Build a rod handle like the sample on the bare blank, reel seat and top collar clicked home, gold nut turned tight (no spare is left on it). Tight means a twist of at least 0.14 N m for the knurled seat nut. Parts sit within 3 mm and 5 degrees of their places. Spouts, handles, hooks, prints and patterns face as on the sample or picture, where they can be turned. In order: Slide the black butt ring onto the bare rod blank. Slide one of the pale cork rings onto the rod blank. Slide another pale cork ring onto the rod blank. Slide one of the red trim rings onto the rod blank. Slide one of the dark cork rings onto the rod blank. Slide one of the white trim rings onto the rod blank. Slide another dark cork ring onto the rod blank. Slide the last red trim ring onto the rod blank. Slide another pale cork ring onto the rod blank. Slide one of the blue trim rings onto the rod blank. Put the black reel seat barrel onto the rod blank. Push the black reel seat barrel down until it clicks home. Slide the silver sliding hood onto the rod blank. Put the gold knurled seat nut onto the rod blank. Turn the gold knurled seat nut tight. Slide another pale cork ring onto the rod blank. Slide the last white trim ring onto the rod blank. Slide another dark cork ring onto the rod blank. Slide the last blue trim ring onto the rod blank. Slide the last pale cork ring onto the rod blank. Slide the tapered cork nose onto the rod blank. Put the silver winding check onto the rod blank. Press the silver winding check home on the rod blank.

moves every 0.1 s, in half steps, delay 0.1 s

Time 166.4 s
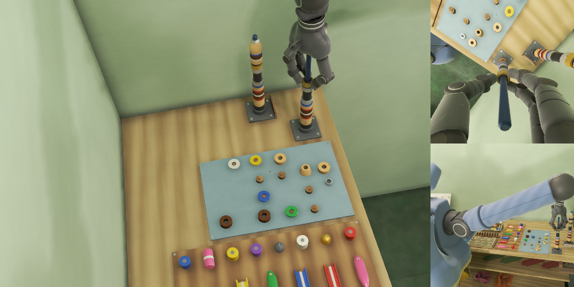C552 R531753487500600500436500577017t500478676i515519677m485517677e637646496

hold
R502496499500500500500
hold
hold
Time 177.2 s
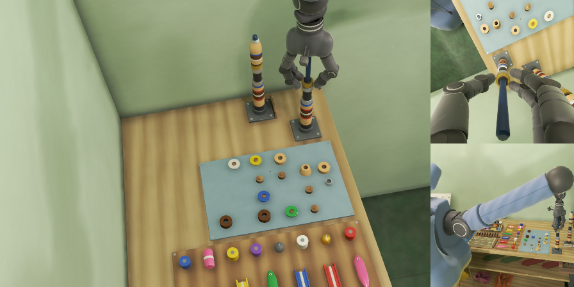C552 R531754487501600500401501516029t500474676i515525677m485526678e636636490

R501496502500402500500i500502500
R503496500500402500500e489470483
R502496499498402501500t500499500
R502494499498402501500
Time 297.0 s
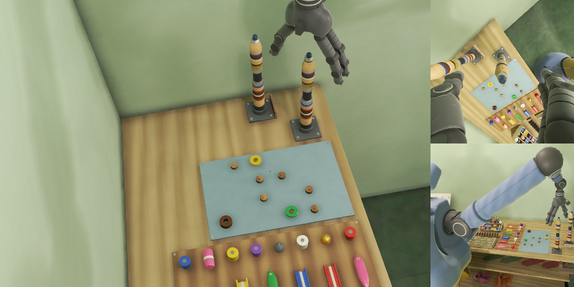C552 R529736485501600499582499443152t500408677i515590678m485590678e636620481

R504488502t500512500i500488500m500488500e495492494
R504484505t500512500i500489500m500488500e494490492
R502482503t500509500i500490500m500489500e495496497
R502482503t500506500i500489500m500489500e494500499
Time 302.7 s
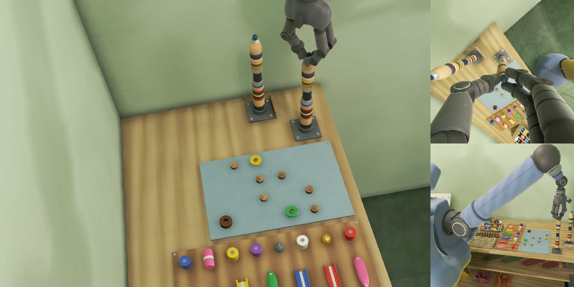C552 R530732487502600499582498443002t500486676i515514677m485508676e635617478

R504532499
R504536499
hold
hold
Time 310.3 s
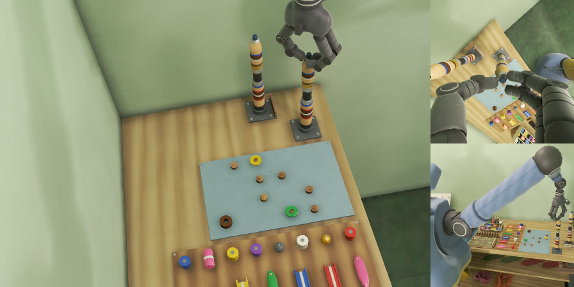C552 R529736485502600499582498443012t500481659i515517661m485515660e635619480

Ri500500499m500495500
Rm500495500
Rt500501500m500500499
Rt500504499i500497499m500500499
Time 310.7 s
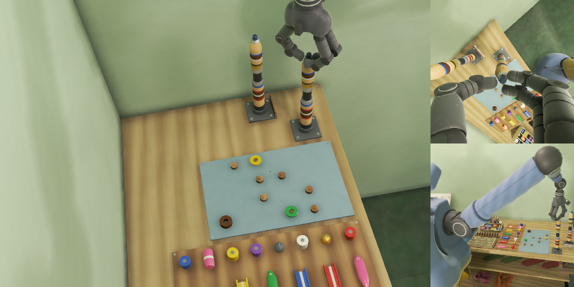C552 R529736485502600499582498443011t500480658i515517660m485509660e635619480

Rt500506498i500496498m500499498
Rt500506497i500495497m500497498
Rt500504498i500495498m500498499
Rt500505498i500494498m500498500
hold
Ri500493498
Rt500506497m500498499
Ri500492497
hold
Rm500499500
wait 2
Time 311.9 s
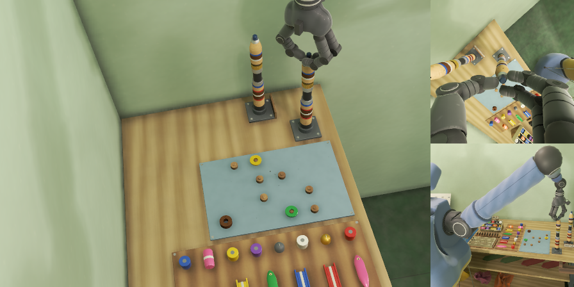C552 R529736485502600499582498443006t500482659i515517661m485505658e635619480

R502496496
hold
R502494496
R502492496
Rt500507496i500492496m500499500
hold
hold
R503496498
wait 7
Rt500505497i500494497
Rt500502499i500498499
Rt500499500i500501500m500501500
Rt500497500i500503500m500503500
Rt500496500i500504500m500504500
Rt500495500i500505500m500506500
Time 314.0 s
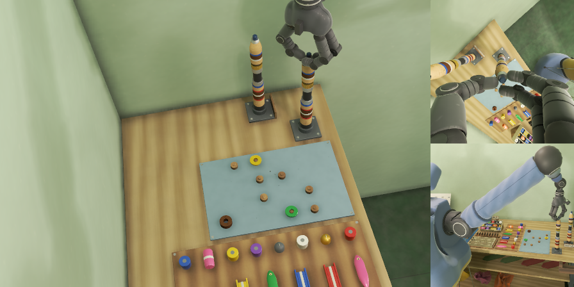C552 R529735485502600499582498443008t500481659i515518661m485505658e635619479

R502498499t500490500i500510499m500519501
Rt500493500i500506499m500518502
hold
hold
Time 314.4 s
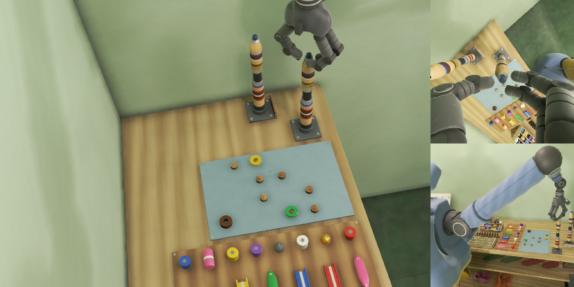C552 R529736485502600499582498443030t500472659i515527660m485522659e635619480

Rm500503501
Rt500501500
R503492498
R503476498
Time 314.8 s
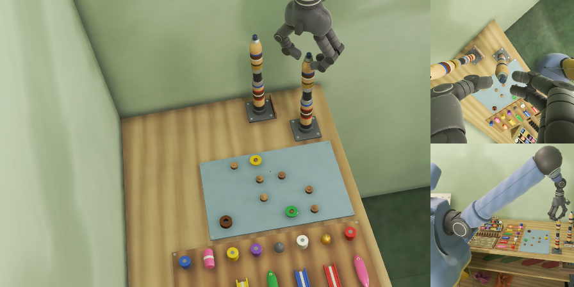C552 R529735485502600499582498443032t500472659i515527660m485526660e635619479

R500456497
R502434496
R505418493
R512410483
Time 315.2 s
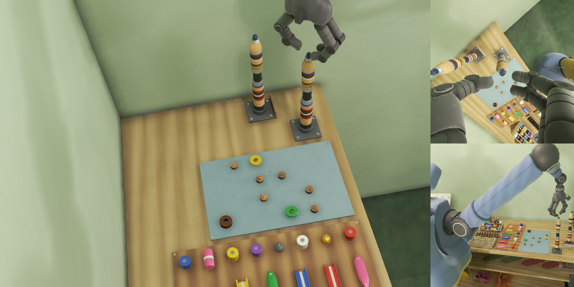C552 R529725485501600499582499443032t500472659i515527660m485526660e637615476

R519412470
R533424451
R541438439
R542452437
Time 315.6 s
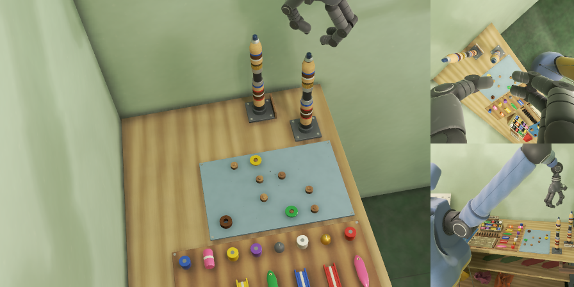C552 R536707476501600500582499443032t500472659i515527660m485526660e646605468

R537460443
R528472458
R517482474
R510492487
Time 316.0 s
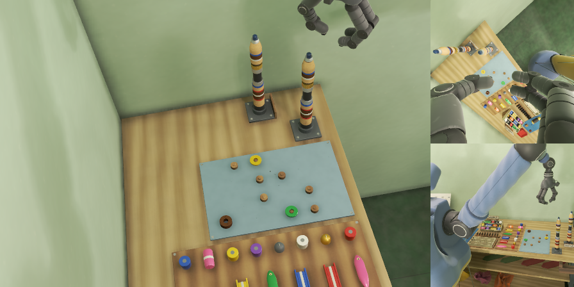C552 R542701467501600500582499443032t500472659i515527660m485526660e652603465

hold
hold
hold
hold
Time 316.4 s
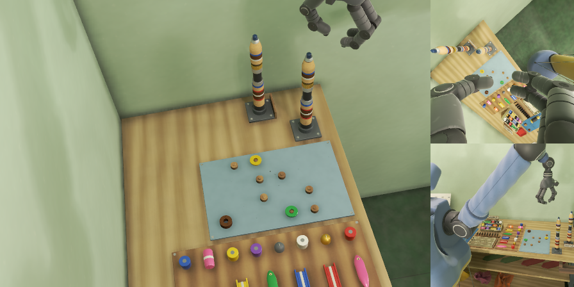C552 R542701467502600499582498443032t500472659i515527660m485526660e652602465

hold
hold
hold
hold
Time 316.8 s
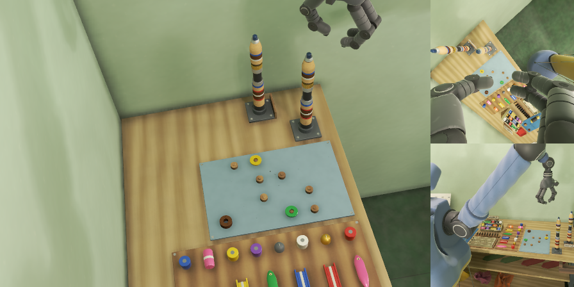C552 R542701467502600499582498443032t500472659i515527660m485526660e652602465

hold
hold
hold
hold
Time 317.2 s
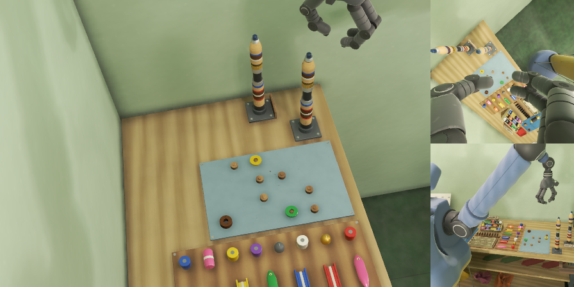C552 R542701467502600499582498443032t500472659i515527660m485526660e652602465

done
